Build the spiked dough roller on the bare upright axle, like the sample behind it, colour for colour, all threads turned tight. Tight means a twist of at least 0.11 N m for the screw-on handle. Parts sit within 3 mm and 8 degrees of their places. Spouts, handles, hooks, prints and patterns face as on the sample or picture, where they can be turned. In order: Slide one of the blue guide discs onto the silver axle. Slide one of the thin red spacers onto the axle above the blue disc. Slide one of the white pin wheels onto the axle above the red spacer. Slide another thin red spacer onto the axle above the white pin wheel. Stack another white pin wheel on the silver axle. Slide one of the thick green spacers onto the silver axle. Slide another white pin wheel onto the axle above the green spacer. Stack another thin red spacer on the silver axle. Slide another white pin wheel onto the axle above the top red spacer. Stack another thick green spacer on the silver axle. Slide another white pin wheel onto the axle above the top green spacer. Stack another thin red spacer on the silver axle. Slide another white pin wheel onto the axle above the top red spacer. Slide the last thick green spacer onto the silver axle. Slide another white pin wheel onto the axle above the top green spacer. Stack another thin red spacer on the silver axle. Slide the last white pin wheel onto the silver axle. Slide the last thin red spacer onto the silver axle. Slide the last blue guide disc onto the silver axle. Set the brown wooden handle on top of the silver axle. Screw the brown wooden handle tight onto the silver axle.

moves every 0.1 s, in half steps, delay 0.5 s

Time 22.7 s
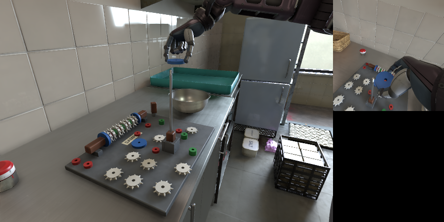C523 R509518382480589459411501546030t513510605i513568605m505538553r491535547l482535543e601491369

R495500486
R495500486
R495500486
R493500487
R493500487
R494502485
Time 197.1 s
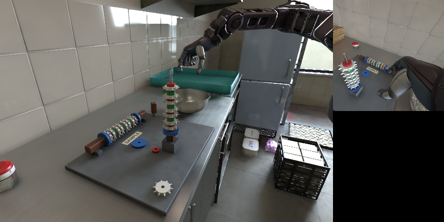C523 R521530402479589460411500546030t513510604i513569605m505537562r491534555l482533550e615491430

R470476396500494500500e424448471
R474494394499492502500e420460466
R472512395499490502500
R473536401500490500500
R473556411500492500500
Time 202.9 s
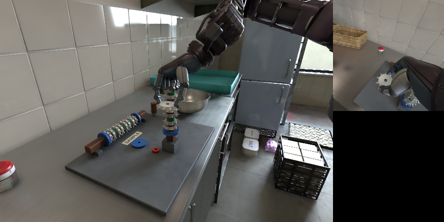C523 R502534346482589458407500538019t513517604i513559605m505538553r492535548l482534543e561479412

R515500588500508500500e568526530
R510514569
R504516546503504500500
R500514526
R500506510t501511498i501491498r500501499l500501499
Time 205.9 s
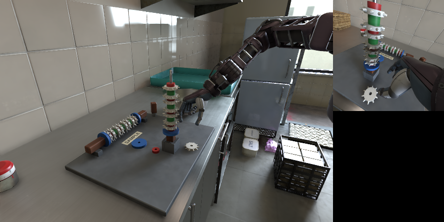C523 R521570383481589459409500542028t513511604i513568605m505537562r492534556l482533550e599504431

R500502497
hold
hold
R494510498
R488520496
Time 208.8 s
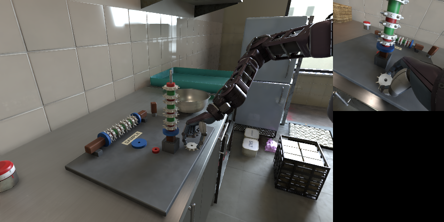C523 R522585376480589459410500544018t513517604i513560605m505537559r492534553l483533547e592517429

R485394536501510498500e537454501
R487394523501510498500m500501498r500501498l500501499e522454497
R485388509500510500500e514450495
R480394487500508500500
R475394473500506500500
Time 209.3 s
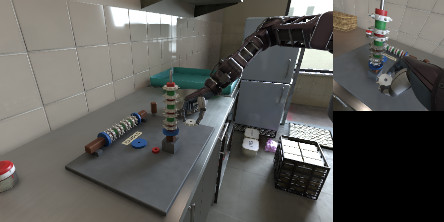C523 R521565383483589457407500536018t513518604i513560605m505537556r492534550l482534545e600501431

R470408467500504500500r499501499
R470426467500504500500
R474450472
R478470480e474472488
R487488487
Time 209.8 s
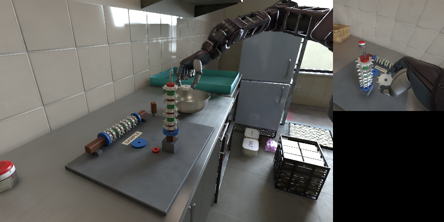C523 R517537388480589459410500544019t513518604i513560605m505538553r492535548l482535543e604489430

hold
hold
hold
R498500496
R496500492
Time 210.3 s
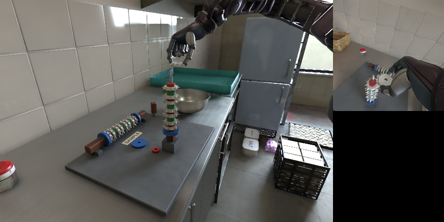C523 R510520382479589460411500546019t513518604i513560605m505538553r491536547l482535543e596478427

R494500488
R495500486
R495500486
R495500486
R495500486
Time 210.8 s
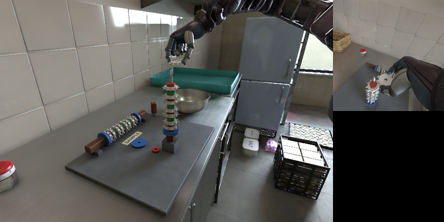C523 R509519381479589460411500546019t513518604i513560605m505538553r491536547l482535543e595477426

R495500486
R494500488
R494500488
R497500488
R497502488
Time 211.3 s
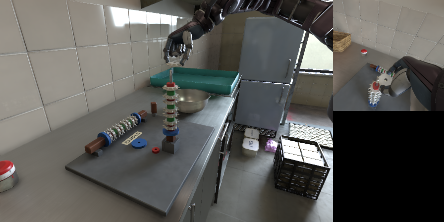C523 R508520378479589460411500546019t513518604i513560605m505538553r491536547l482535543e592477426

R495502486
R494502488
R496502489
R498506493
R501510496
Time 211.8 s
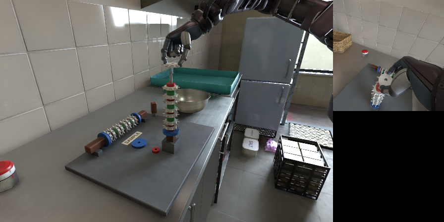C523 R506520376479589459411500546019t513518604i513560605m505538553r491536547l482535543e590476425

R501510498
R501508498
hold
hold
hold
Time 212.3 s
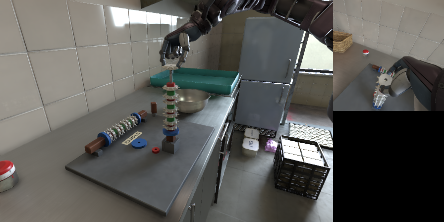C523 R505521374479589460411500546019t513518604i513560605m505538553r491536547l482535543e587476424

R500512497
R500524497
R500530497
R500530497e496510502
R500524497
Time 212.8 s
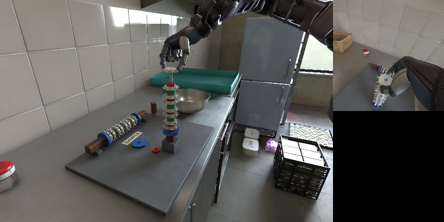C523 R505523374479589459411500546019t513518604i513560605m505538553r491536547l482535543e587476424

R501516496
R502508497
hold
hold
hold
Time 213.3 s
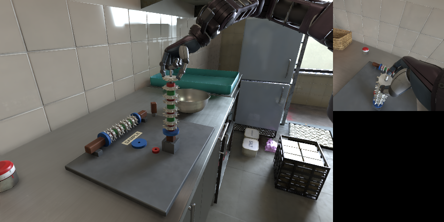C523 R505529374479589459411500546019t513518604i513560605m505538553r491536547l482535543e586479425

R500498497t501509498i500491498
R500496497t500502500i500498500
R500492497t500498500i500502500
R500488497t500496500i501504500
R501484498t500493500i500507500m500500501r500500501l500500501
R503482500i500507500m500499504r500498503l501498502
R509484515501494498500i500504500m500500505r500499505l500499504
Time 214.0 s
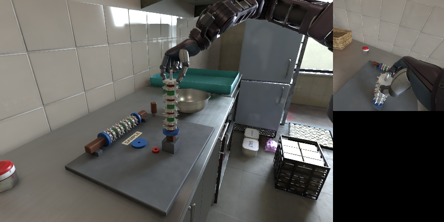C523 R505531374479589460411500546019t513517604i513560605m505538553r491536547l482535543e585480425

R512490530501488498500m500500505r500499503l500499503
R514502541504480498500m500500505r500500502
R513512543506472499500m500499504r500500502l500500501
R507520536506466499500l500500501
R502526530506462499500e515514507
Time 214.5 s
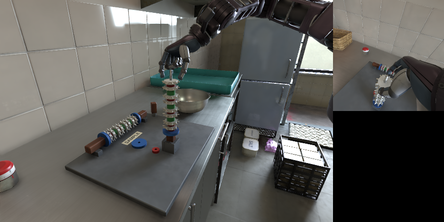C523 R505528374479589460411500546029t513511604i513567605m505537554r491535548l482534544e586479425

R497534523507462498500m500500501r500500502l501500501
R493534515506462499500l501500501
R491538508506462499500r500500502l501500501
R489542504507462501500l500500501
R486544499506462502500l500500501
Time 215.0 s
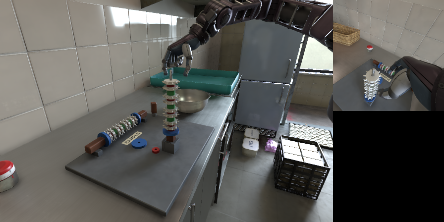C523 R508529384488590459404500528030t513509604i513568605m505536562r491534553l481533547e595482428

R484544495506462502500l500500501
R483544492506462502500
R483544489506462502500
R480544487504462501500
R478542486506464502500
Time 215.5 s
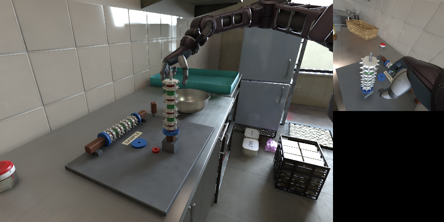C523 R507538388503592462400500494030t513509604i513568605m505536562r491534555l482533549e592488429

R478542483505464504500
R478540480505462504500e449528478
R479540478505462504500
R480542477505462504500
R482542474505464504500
